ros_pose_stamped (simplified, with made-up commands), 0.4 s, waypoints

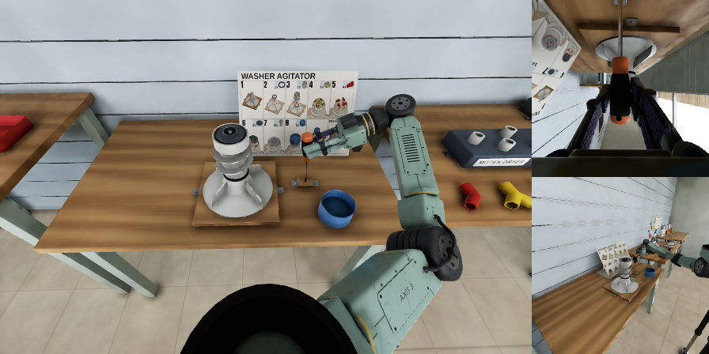R 742 -111 173, -9 90 -42, -99 -10 0, 32. Base. Head 2 49. Camera 234 2 608, 66 2 -75, 3 -100 0
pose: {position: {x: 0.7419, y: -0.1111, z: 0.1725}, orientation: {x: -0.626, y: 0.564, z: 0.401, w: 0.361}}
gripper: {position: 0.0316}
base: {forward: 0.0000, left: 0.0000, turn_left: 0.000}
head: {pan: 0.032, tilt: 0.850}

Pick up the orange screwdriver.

pose: {position: {x: 0.7419, y: -0.1120, z: 0.1662}, orientation: {x: -0.625, y: 0.563, z: 0.402, w: 0.362}}
gripper: {position: 0.0199}
base: {forward: 0.0001, left: 0.0002, turn_left: 0.000}
